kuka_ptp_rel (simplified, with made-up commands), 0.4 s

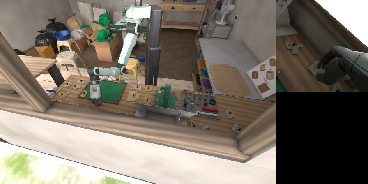R joints -49 36 88 20 -92 -28, 455 555 96, 0 0 -100, 12 99 0, 25, tips 20 34 149, 31 77 150, 8 78 150, -13 48 80. Torso joints 580. Base. Camera 240 1282 886, -10 -70 -70, -99 16 -2

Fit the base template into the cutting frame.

PTP_REL {A1 -3.97, A2 3.66, A3 -8.19, A4 9.39, A5 -3.23, A6 -17.68}
GRIP(24.2)
SET_base({forward 0.0, left 0.0, turn_left -0.05})
